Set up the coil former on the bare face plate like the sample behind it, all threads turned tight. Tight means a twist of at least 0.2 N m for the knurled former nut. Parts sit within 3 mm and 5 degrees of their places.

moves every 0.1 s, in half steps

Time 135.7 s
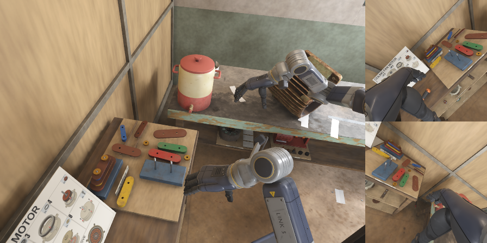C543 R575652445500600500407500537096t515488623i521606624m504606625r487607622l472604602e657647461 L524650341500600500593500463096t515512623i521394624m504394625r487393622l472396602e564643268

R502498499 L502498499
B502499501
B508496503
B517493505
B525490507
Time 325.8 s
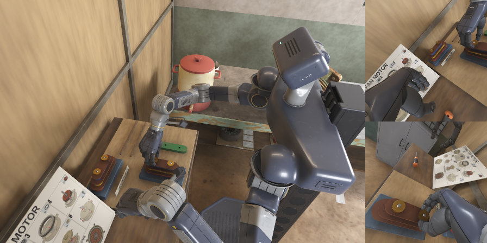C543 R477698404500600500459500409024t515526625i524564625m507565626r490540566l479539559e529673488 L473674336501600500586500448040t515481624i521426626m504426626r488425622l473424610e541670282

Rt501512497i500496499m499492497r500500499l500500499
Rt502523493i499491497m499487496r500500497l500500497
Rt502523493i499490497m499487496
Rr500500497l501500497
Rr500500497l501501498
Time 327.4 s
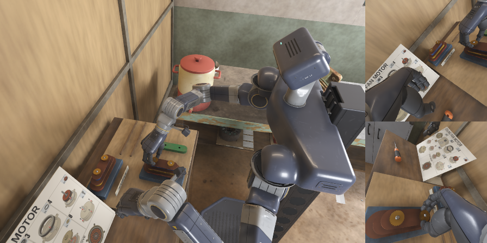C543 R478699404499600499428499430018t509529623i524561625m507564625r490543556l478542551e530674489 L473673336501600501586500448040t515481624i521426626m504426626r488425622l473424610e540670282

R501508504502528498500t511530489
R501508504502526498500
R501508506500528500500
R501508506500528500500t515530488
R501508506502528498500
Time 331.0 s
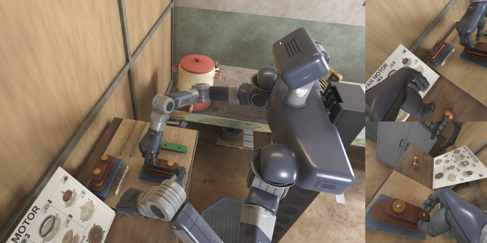C543 R477698404500600500458500409024t515527624i524565626m506566625r490540566l479539559e529673488 L473673336501600500586500448040t515481624i521426626m504426626r488425622l473424610e540670282

Rt500505499i500498499m500498499
Rt502517495i499493497m500494497r500500498l500501498
Rt503529490i498489496m500489495r500500497l501500497
Rt503531488i498486495m499487494l501500497
Ri497485495m499486494r500500497l501501497
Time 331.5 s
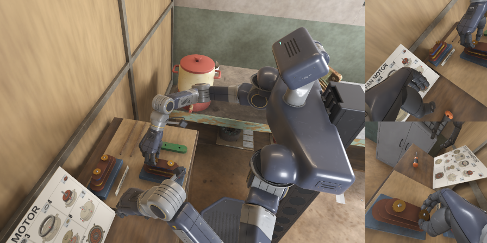C543 R478698404501600500458500409019t516530624i524563625m506564625r490540563l479539557e529673488 L473673336501600500586500448040t515481624i521426626m504426626r488425622l473424610e540670282

Rr500500497l501500498
Rl500500498
Rr500500497l500500498
R502498502500504502500
R502498502500510502500r500501497l500501498
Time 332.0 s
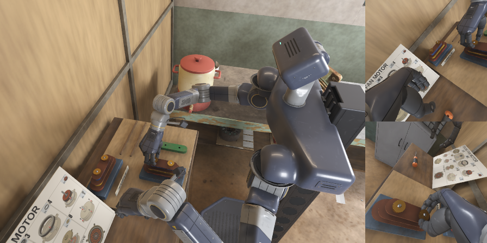C543 R478698404500600500456500410019t516530624i523564625m505564625r490540559l479540553e529673488 L473673336501600500586500448040t515481624i521426626m504426626r488425622l473424610e540670282

R502500502500520500500
R502504502500530500500e503496506
R500506502500534500500r499501498l500501499
R500508502500536500500
R500508502500534500500
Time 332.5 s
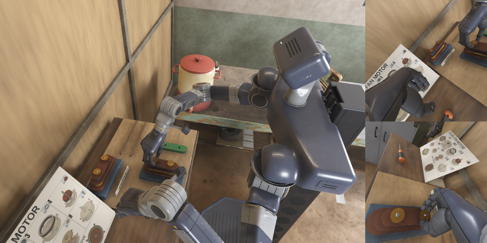C543 R478699404500600499433499426018t510530623i524562625m506564625r490542556l478541551e530673489 L473673336501600500586500448040t515481624i521426626m504426626r488425622l473424610e541670282

R500508502502530500500t508529489r500502499l500501499
R499508504502528498500
R499508504502528498500t512529489
R499508504502528500500
R501508506500528500500t514529489m500485494
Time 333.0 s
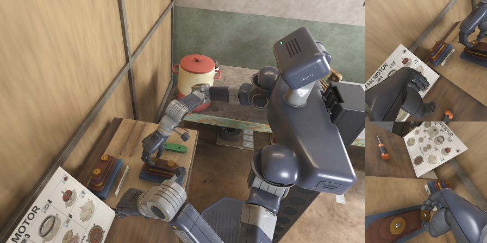C543 R478699404500600500416500445017t507530623i524561625m506565625r490543556l478542551e529673487 L473673336501600501586500448040t515481624i521426626m504426626r488425622l473424610e540670283

R501508506500528500500e495498495
R501508506502528500500t517529489
R501508506502526498500
R501508506502522498500t519529488m498484493
R504508501500514498500t518529488i497485495m499488494
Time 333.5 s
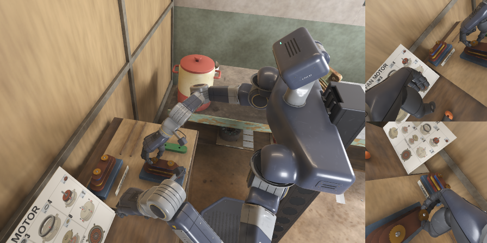C543 R477699405499600500406499465017t509530623i524563625m506562624r490543556l478542551e527673485 L473673336501600500586500448040t515481624i521426626m504426626r488425622l473424610e540670283

hold
hold
Rt518529488m499489495
hold
R506506499t510515496i498492498m499494498
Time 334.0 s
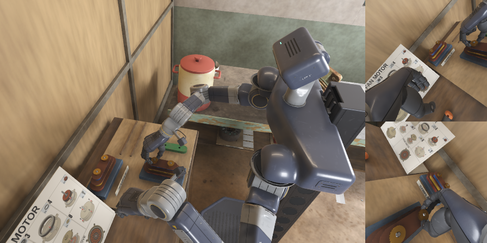C543 R477699405499600499406499466017t509531623i524563625m506562624r490543556l478542551e527673485 L473673336501600500586500448040t515481624i521426626m504426626r488425622l473424610e540670283

R506500497t499500500i500499500m501500500
R506496497t500498500i500501500m501501500
Rt501497500i500502500m501502500
R506490499t502497500i500504500m500503500
R504478501t503492500i500508500m500508500r500499502l500499501
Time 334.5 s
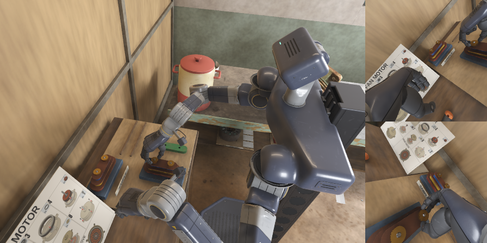C543 R478697404500600499406500466025t509526623i524567626m507566625r490543556l478542551e526672484 L473673336501600500586500448040t515481624i521426626m504426626r488425622l473424610e540670282

R502470502t504491501i500508500m500511500r500496504l501497503
R502472502t504494501i499506500m500508500r500499505l500498504
R502480502t504498501m500503501r500499503l501498506
Rr500501505
Rl501500504
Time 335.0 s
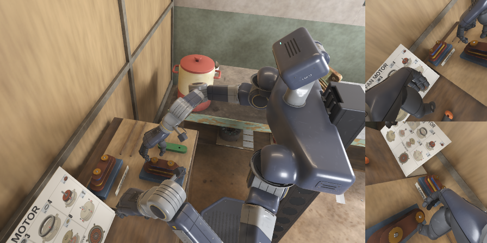C543 R478692404500600500406500466040t514519624i524574626m507575626r490541562l479539557e525669484 L473674336501600500586500448040t515481624i521426626m504426626r488425622l473424610e540670282

Rl500500502
Rr500500502l500500502
hold
R502498502500498500500
R506498501500492500500r500499501
R510500501500484500500
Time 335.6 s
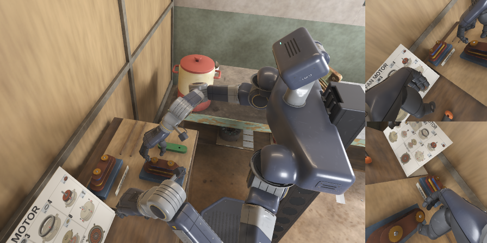C543 R478692404501600500407500462040t515519624i524574626m507574626r490541566l478539560e525670484 L473674336501600500586500448040t515481624i521426626m504426626r488425622l473424610e540670282

R516500498500474500500e508500515
R520500497500468502500e511500519
R522500497500464502500
R524500497500464500500
R522500497500464498500
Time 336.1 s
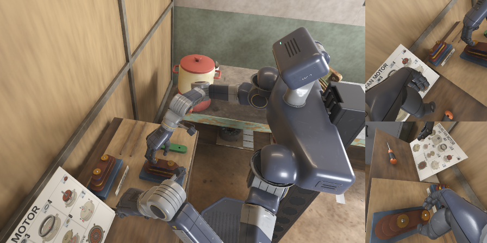C543 R483692403500600500424500435040t515519624i524574626m507574626r490540566l478539560e528671488 L473673336501600500586500448040t515481624i521426626m504426626r488425622l473424610e540670282

R522500497498462500500
R522500497498464500500
R522500497500464500500
R522500497500464500500
R522500497500464500500e500498502
